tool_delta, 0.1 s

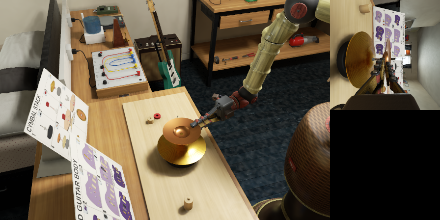R 108 765 783, -86 18 -48, -16 -98 -9, 2. Base. Camera 921, -1 66 75, 100 2 0

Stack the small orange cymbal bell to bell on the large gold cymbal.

R501496501499500500498 B500500500
